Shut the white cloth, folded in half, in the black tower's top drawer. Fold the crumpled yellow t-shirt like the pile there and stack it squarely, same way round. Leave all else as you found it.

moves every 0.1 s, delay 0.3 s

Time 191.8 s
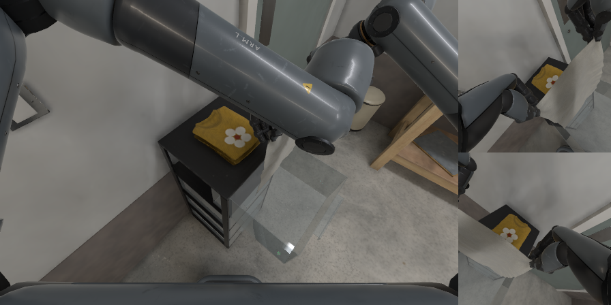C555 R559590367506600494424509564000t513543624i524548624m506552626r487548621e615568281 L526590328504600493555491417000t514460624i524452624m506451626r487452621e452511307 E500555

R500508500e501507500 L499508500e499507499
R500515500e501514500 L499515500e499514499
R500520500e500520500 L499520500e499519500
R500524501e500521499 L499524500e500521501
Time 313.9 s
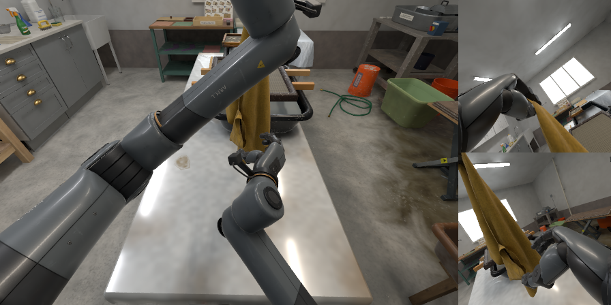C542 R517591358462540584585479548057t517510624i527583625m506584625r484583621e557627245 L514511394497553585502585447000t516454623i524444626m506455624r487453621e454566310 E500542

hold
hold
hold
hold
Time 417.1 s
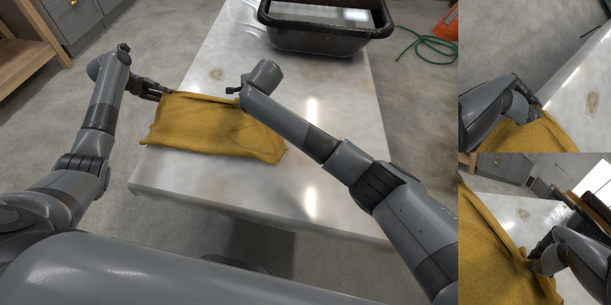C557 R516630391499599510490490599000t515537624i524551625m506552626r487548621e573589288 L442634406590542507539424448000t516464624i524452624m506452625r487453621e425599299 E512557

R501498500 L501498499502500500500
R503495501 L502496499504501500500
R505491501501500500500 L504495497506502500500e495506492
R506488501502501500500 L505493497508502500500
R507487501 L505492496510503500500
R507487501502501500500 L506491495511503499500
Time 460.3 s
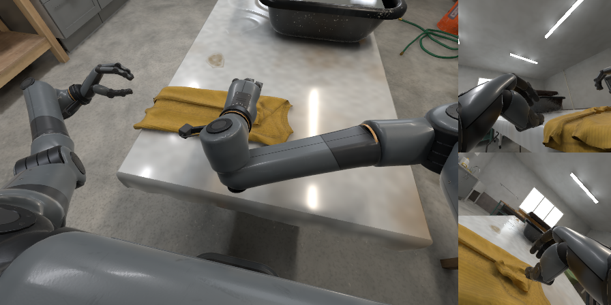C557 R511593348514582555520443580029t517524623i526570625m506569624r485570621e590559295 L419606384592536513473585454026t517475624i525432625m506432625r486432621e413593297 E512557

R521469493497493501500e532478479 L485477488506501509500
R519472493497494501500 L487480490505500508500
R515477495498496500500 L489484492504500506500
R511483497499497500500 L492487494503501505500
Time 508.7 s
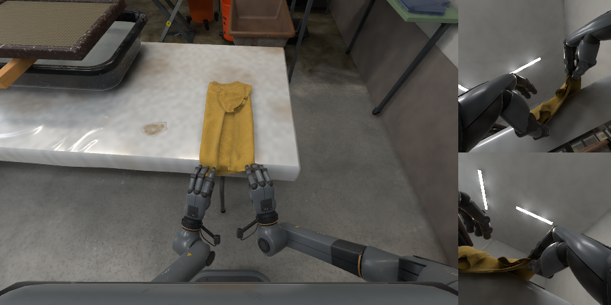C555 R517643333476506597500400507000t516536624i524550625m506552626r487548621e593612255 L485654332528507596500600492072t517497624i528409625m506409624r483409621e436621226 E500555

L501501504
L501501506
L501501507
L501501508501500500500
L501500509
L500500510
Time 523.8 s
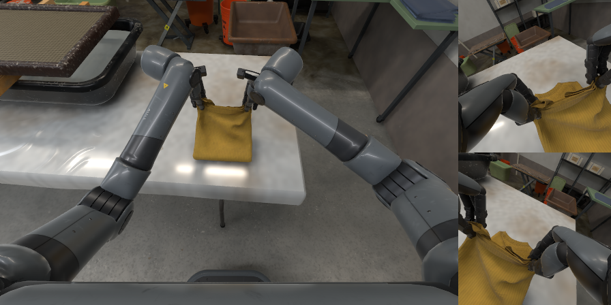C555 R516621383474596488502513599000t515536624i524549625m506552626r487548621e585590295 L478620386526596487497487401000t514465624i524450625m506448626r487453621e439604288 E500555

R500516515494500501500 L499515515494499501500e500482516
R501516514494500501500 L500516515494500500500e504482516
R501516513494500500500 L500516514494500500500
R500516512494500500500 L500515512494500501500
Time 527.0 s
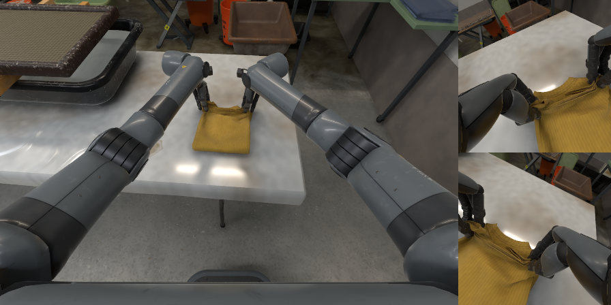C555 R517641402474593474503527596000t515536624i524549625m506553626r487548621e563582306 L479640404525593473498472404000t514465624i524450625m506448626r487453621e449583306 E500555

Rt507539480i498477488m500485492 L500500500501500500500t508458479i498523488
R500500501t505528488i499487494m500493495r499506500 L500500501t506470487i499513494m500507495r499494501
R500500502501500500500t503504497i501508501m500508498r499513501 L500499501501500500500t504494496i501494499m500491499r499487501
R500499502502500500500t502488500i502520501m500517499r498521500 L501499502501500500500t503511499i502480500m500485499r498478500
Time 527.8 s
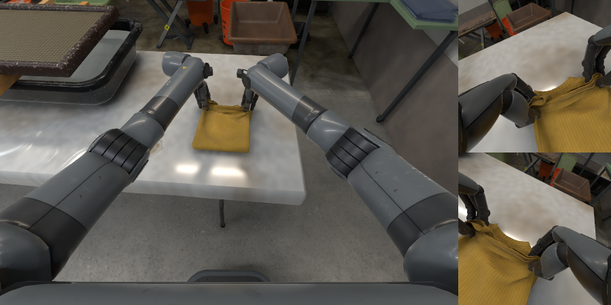C555 R517641403474594477503525597020t517529623i525565625m506566625r486566622e563582306 L479640405525594475498475403020t517471623i525434625m506435625r486434622e449583305 E500555

R500499503502500500500i500498501 L500500502503500500500
R500499503502500500500t500501500 L500499502502500500500
R500499502502500500500 L500499502502500500500t500499500i500501500
R500500501502500500500 L500499502i500501500
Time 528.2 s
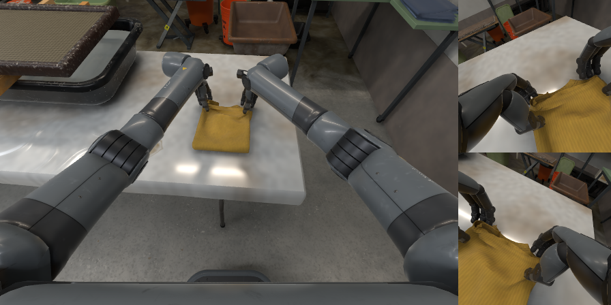C555 R517641404474594479503522597035t517521624i526573624m506572625r485571621e563582306 L479640407525594479498478402035t517479623i526427625m506428624r485428621e449584305 E500555

R500499502 L500500501501500500500
R500499502501500500500 L500500501
L500500500501500500500
hold
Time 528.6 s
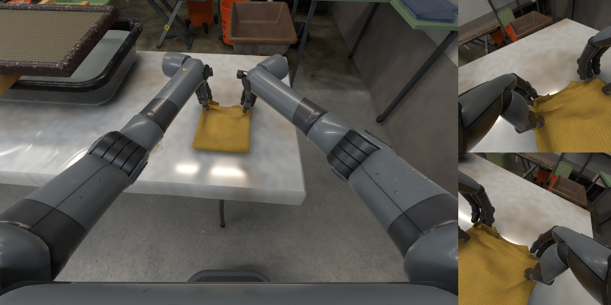C555 R517641405474595482503520598034t517521624i526572625m506572625r485572621e563582306 L479640408525595481498480402034t517478623i526428625m506428624r485428621e449584305 E500555

L500500500
hold
hold
R500499501501500500500 L500499501501500500500
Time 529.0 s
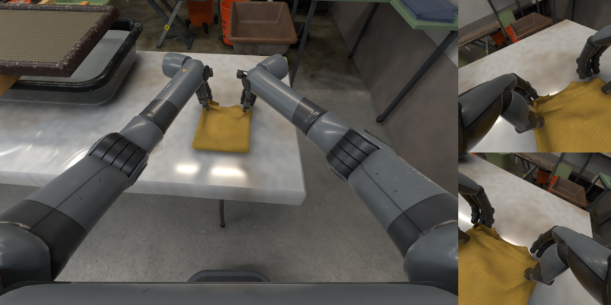C555 R517641405474595482503519598034t517521624i526572625m506572625r485572621e563582306 L479640408525595481498481402034t517478623i526428625m506428624r485428621e448585305 E500555

R500498502502500500500 L500498502502500500500
R500496503503500500500 L500496503503500500500
R501495504505500500500 L500494504504500499500
R501494504506500500500 L500493504505500499500
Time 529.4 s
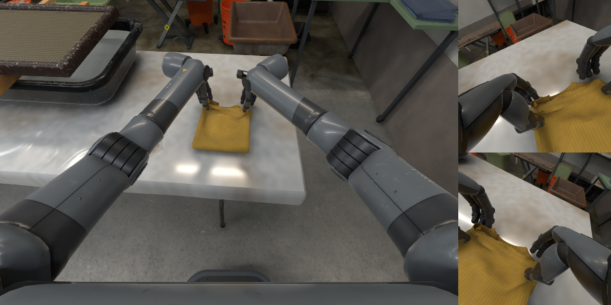C555 R517640406474595483503518598034t517521624i526572625m506572625r485572621e564583306 L479639408525595483498483402034t517478623i526428625m506428624r485428621e448585305 E500555

R500492503506500500500 L500493504505500500500
R500491502505500500500 L500492503505500500500
R500490502504500500500 L500490501505500500500e490505496
R500490501504500500500 L499490500504500500500e489505496
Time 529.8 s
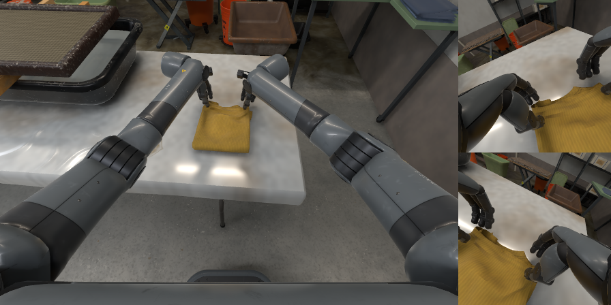C555 R517638408474596491503510599034t517521624i526572625m506572625r485572621e566584305 L479637410526596489498489401034t517478623i526428625m506428624r485428621e447587303 E500555

R500489500504500500500 L500490500504500500500
R501489500504500500500 L501488501504500499500
R501487501504500500500 L501487501504500499500
R500488500504500500500 L500489500503500500500
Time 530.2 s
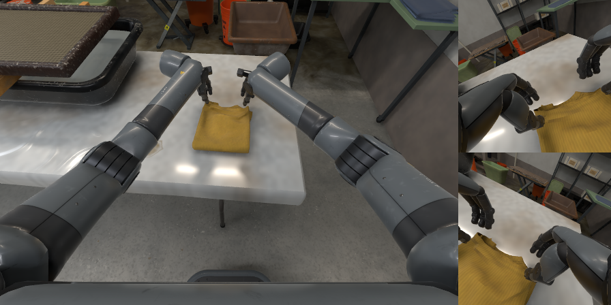C555 R517633408474597497502504600034t517521624i526572625m506572625r485572621e569585304 L479632411526597496498496400034t517478623i526428625m506428624r485428621e443589302 E500555

R499489500503500500500e508497499 L499489499503500500500
R500491500502500500500e506497500 L499491500503500500500
R501493500502500500500 L500494500
R500497499
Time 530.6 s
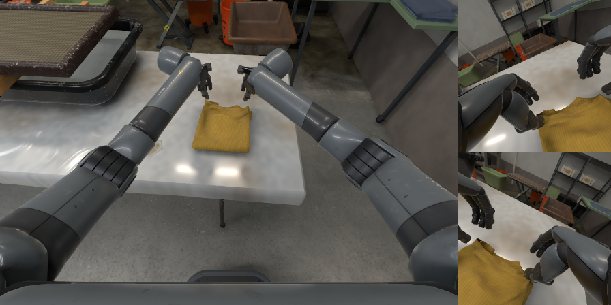C555 R517628409474597503503498600034t517521624i526572625m506572625r485572621e572585303 L479627411526597501498502400034t517478623i526428625m506428624r485428621e441591300 E500555

L500498500
L500499500
R500500500
hold
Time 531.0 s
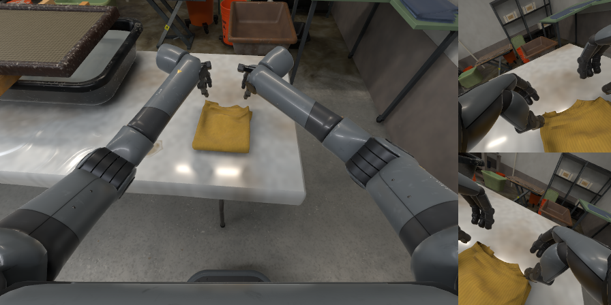C555 R517626409474596504503496600034t517521624i526572625m506572625r485572621e573585303 L479626411526597502498503400034t517478623i526428625m506428624r485428621e441591300 E500555

hold
hold
L501500500
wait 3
R502498497501500500500t500495500i501505500m500505500r500505500 L500498498500498501500t500506500i501494500m500494500r499494500
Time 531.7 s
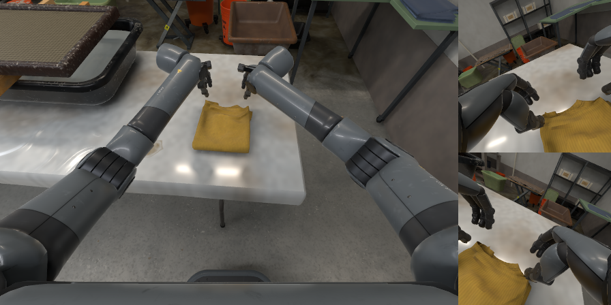C555 R517626409474596504503496600034t517521624i526572625m506572625r485572621e573585303 L479625412526596502498503400034t517478623i526428625m506428624r485428621e441591300 E500555

R505496493t500490500i501511500m500510500r499511500 L500497496500496502500t500512500i501488500m500489500r499489500
R508495489502500500500t500485500i501516500m500515500r499515501 L501496494500494504500t500516500i502484500m500484500r499485501
R510494487504500500500t500485500i501515500m500515500r499515500 L501495493499492506500t500518500i502482500m500483500r498483500
R511493484504500500500m500510500 L502495492499489506500t500519500i501484500m500482500r498482500
R512492482504500500500 L503496491499488507500t500518499i501486500m500482500r498483500
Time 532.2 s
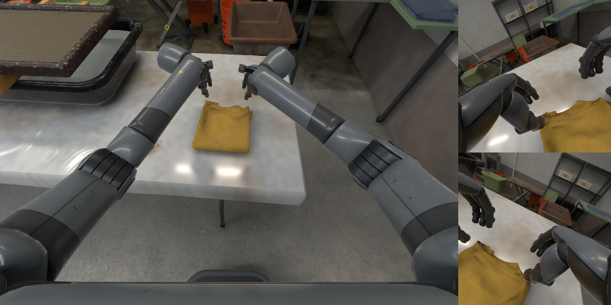C555 R518625407474596505503495600047t517515624i526579625m506579625r485579621e577587300 L479625410524597503502503400048t517485624i527421625m506420624r484421621e441592299 E500555

R513493480505499500500 L504496490499488507500t500513498i501491499m500486500r499489500e502499501
R513494479505499500500 L504496490499488507500i501492498r499493500e499496503
R512495479504500499500 L503497490498488508500r500496500e503496503
R511496479504500499500 L503498490498488508500e508497503
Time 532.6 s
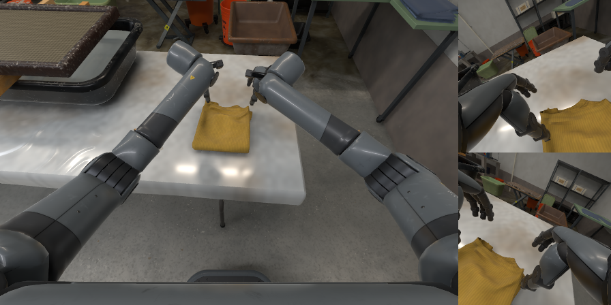C555 R523622400474596512503488599071t517503624i528591625m506591625r483591621e587591293 L480623407514599505518502402093t516508623i528400625m506398625r483399621e443593299 E500555

R510498479505500500500 L504499490498488506500e507496503
R510500478506500500500 L505500489499487504500e504494504
R510500477508500500500 L506501489499487502500e503494504
R510500477509500500500 L507502488499487501500e503494504
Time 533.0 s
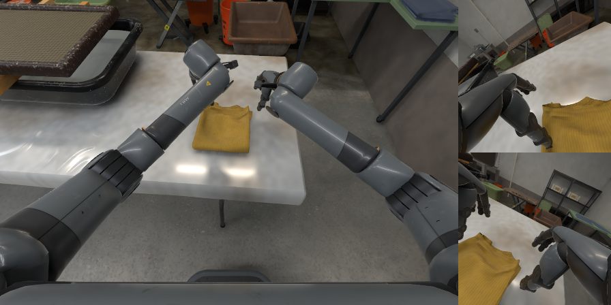C555 R529620391475595519502481598072t517503624i528591625m506591625r483591621e595594284 L481622402502600504536503407096t516512622i529398625m506393625r482393621e445591300 E500555

R509501477509500499500 L510503487499486500500e505494504
R509502476509500499500 L512503487499486499500e508494504
R509502475509499500500 L513504487499486499500e513497502
R508501475509499500500 L513505487499486500500
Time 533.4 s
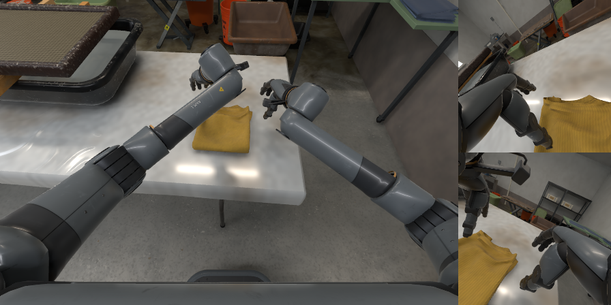C555 R533620381475592531502469595072t517503624i528591625m506591625r483591621e601599271 L484623397499600503554503416096t516512622i529397625m506393625r482393621e446589302 E500555

R508501475509500500500 L514505487499486500500
R508501474509500500500e504507464 L513506487499486499500
R507502472509500499500e503507462 L511507488499486499500
R507502472509500499500 L509507489499486500500
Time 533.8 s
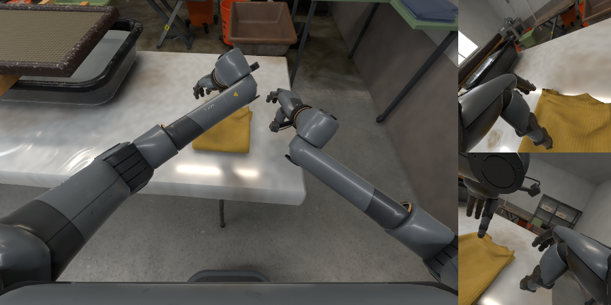C555 R537620371475586543502456590072t517503624i528591625m506591625r483591621e604603256 L490625392499600502571502430096t516512622i529397625m506393625r482393621e453588302 E500555

R506502471509500500500 L507507490500486500500
R506502470509500500500 L504508491500487500500
R506504467511500500500 L501510492500488500500
R505505465512500500500 L500510494500489500500e508495500
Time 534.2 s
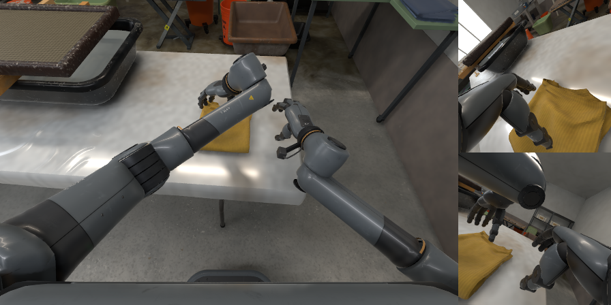C555 R540620359475580555502444583072t517503624i528591625m506591625r483591621e604606238 L494627387500600501585500447096t516512622i529397625m506393625r482393621e461588301 E500555

R504507466511500500500 L500510495499490500500e505493501
R503508470509500500500 L500510496500492500500e505496501
R502509476507500500500 L500509497500494500500e503498501
R502508481505500500500 L499507498500495499500e502498502
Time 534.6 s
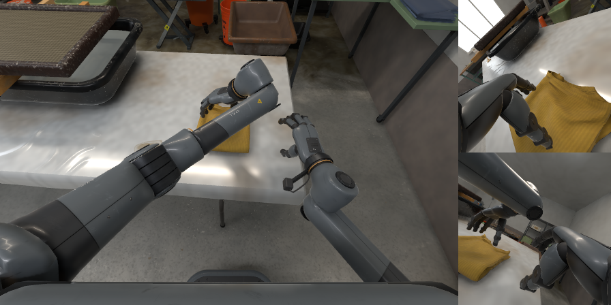C555 R542621345475570567502431572072t517503624i528591625m506591625r483591621e587612211 L495632383500600501593500463096t516512622i529397624m506393625r482393621e465586301 E500555

R501505489503500500500 L499504500
hold
hold
hold
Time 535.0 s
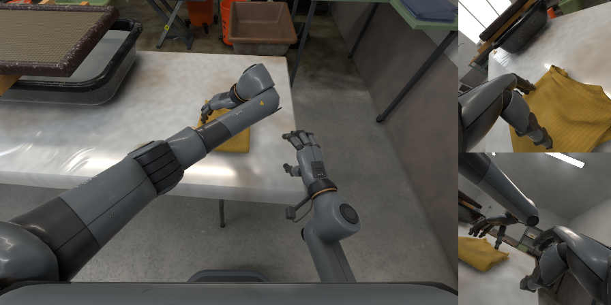C555 R544623335476563574501424565072t517503624i528591625m506591625r483591621e558612198 L495635382500600501596500472096t516512622i529397624m506393625r482393621e466585301 E500555

hold
L499502500
L499504500
L500505500e498498502
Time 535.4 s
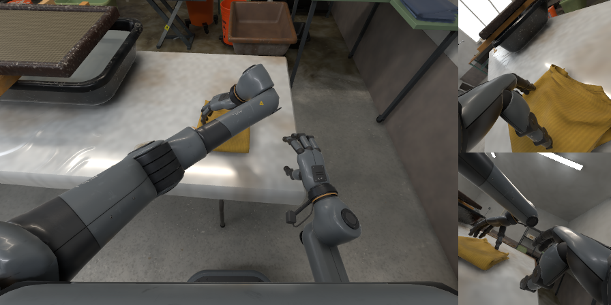C555 R543623335475562574501423564072t517503624i528591625m506591625r483591621e558612198 L495636382501600501596500471096t516512622i529397624m506393625r482393621e466585301 E500555

L500506500e497497503
L500505500e498497502
L500506499e499499503
L500506500e499499502
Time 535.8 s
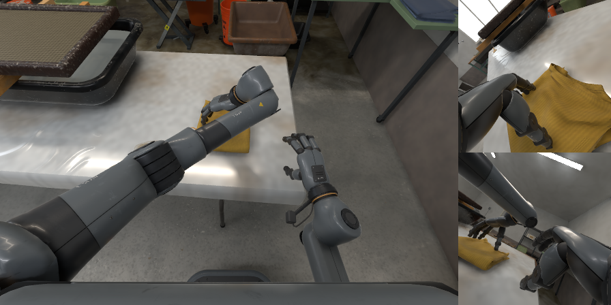C555 R543623335475562574501423564072t517503624i528591625m506591625r483591621e558612198 L495637382500600501596500471096t516512622i529397624m506393625r482393621e466585302 E500555

L500505500e500499501
L500505500e501499501
L499505500
L500505500
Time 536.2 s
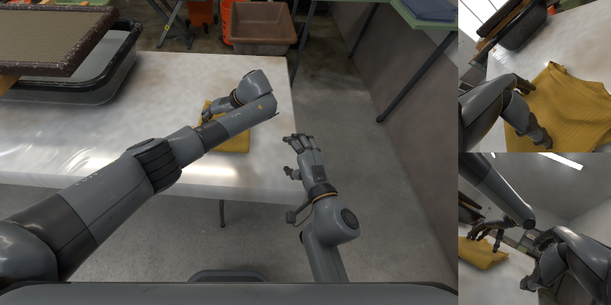C555 R543623335475562574501423564072t517503624i528591625m506591625r483591621e558612198 L495640382500600501596500471096t516512622i529396624m506393625r482393621e465584302 E500555

L500506500
L500506500
L500506500
L500506500e500497502
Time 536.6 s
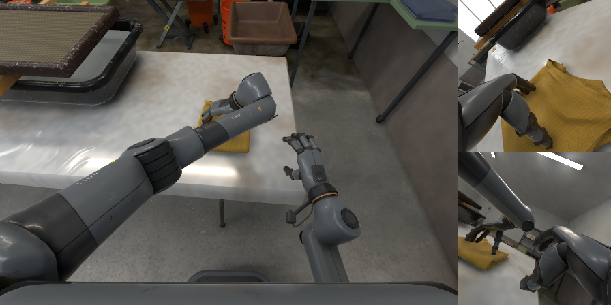C555 R543623335475562574501423564072t517503624i528591625m506591625r483591621e558612198 L495642382501600501596500471096t516512622i529396624m506393625r482393621e466584302 E500555

L500500500t501500500i500497499e500500500
hold
Li500497499
Li500498499
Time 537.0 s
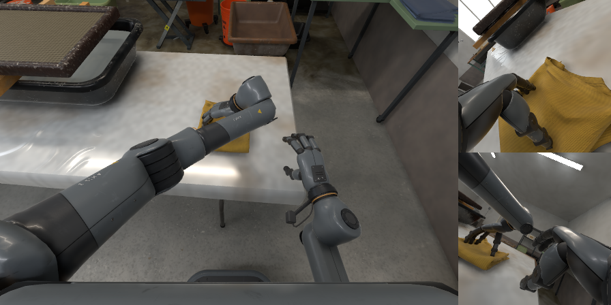C555 R543623335475562574501423564072t517503624i528591625m506591625r483591621e558612198 L495644383500600501596500471096t516513622i529396624m506392624r482393621e466584302 E500555

hold
hold
hold
hold
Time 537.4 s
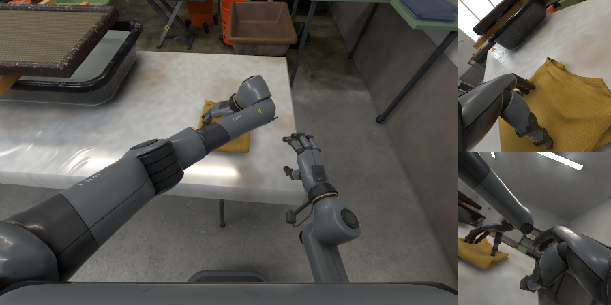C555 R543623335475562574501423564072t517503624i528591625m506591625r483591621e558612198 L495644382500600501596500471096t517513622i529394623m506393624r482393621e466584302 E500555

Li500497499m500501501
Li500496499
Lt501499500
Li500499500m500501500
Lt501498500
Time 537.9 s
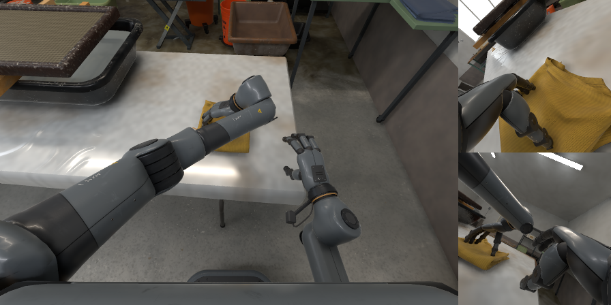C555 R543623335475562574501423564072t517503624i528591625m506591625r483591621e558612198 L495644382500600501596500471096t517513622i529394623m506393625r482393621e466584302 E500555

L500501500i500501500
L500502500t500497500
Lt500497501
L500502500t500497501
hold
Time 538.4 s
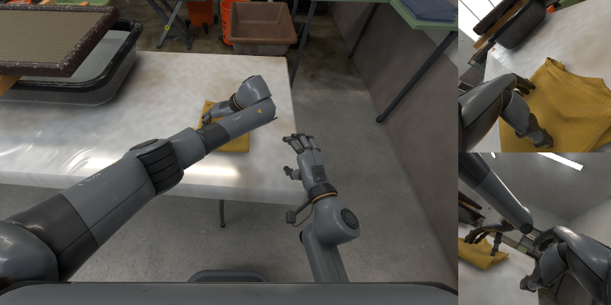C555 R543623335475562574501423564072t517503624i528591625m506591625r483591621e558612198 L495644382500600501596500471096t518511621i529394623m506393625r482393621e466585302 E500555

L500502500m500501500
L500503500500501500500t500498500
L500503499500503500500
L500502499499505500500
L500503498499507500500
L501503498500509500500t499498501
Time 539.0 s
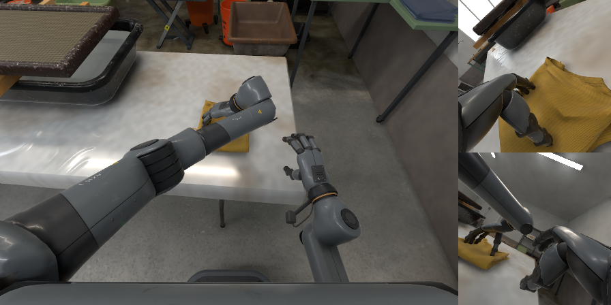C555 R543623335475562574501423564072t517503624i528591625m506591625r483591621e558612198 L495644382500600501595500470096t518510622i529394623m506393624r482393621e466585302 E500555

L501503498500510500500i500502500
L501503497499511500500i500503501
L500503497499511500500t499499500i500505501
L500504497500512500500i499505502
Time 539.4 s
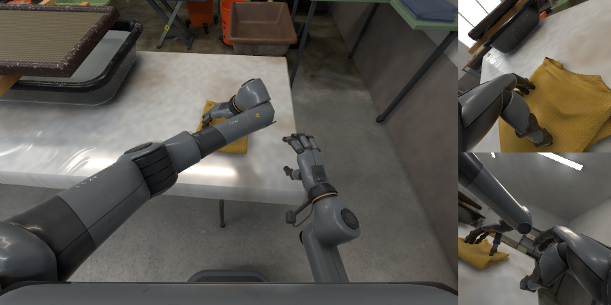C555 R543623335475562574501423564072t517503624i528591625m506591625r483591621e558612198 L496644382500600501592500460096t518509622i529394623m506393624r482393621e461588301 E500555

L501503497500512500500i499506502
L501503497499511500500i499506502
L501504497499511500500i499507502
L500504497499512500500
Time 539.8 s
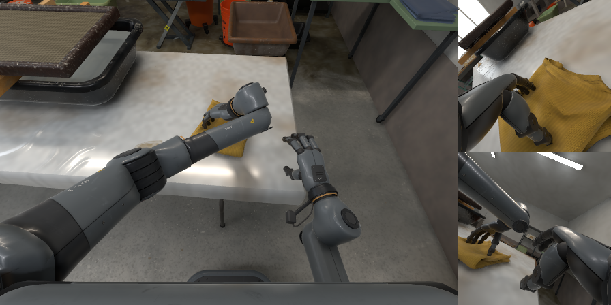C555 R543623335475562574501423564072t517503624i528591625m506591625r483591621e558612198 L496644381500600501584501445096t518509622i529397624m506393624r482393621e454591300 E500555

L500503497499512499500i499506501
L501504497499512499500t499499500m500499500
L501504497500512500500
L501504497499511500500
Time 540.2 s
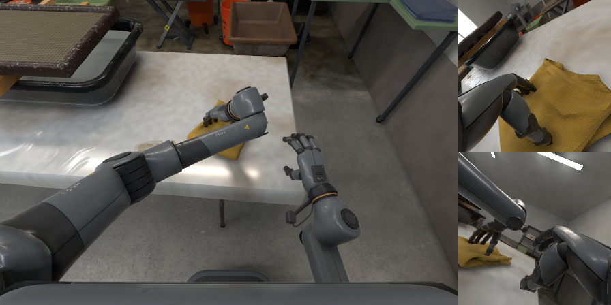C555 R543623335475562574501423564072t517503624i528591625m506591625r483591621e558612198 L496644380500600500574501432095t518509622i528400625m506394625r482393621e449593300 E500555

L501504497499511500500
L501503497499511500500i500504501m500498500
L500504497499510500500
L500504497499509500500i500505501m500498500
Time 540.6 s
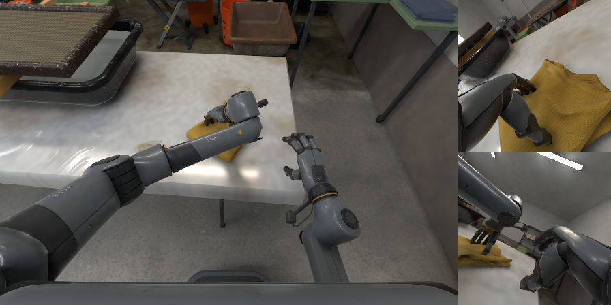C555 R543623335475562574501423564072t517503624i528591625m506591625r483591621e558612198 L497644379500600500562500421094t518508622i528402625m506394625r482393621e443594299 E500555

L500503498499507500500m500498500
L500504499499504500500
hold
hold
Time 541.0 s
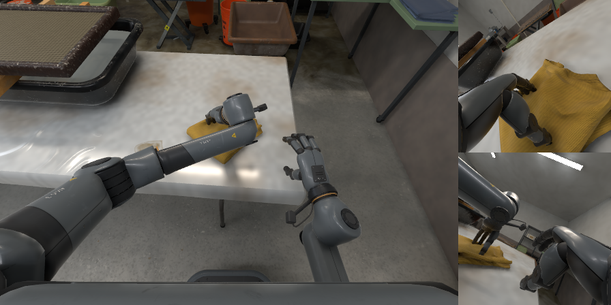C555 R543623335475562574501423564072t517503624i528591625m506591625r483591621e558612198 L497644378499600501550501414094t517508622i528402625m506393625r482393621e439594298 E500555

Li500505501
hold
hold
Lm500498499
hold
hold
hold
Lm500499500
hold
hold
hold
Lm500500501
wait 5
Lm500500499
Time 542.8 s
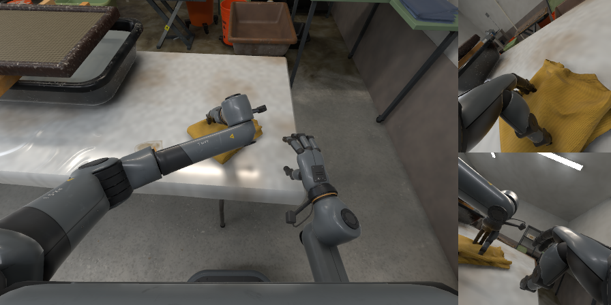C555 R543623335475562574501423564072t517503624i528591625m506591625r483591621e558612198 L497644378499600501549501413093t517508622i528404626m506393625r482393621e439594298 E500555

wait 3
Lt500499500
hold
Lm500500501
hold
hold
L500504499499501500500
L500503499499503500500
L500503498499505500500
L500503497499507500500
L500503497499509499500
L500504497499511499500m500500499
L500503496499513500500
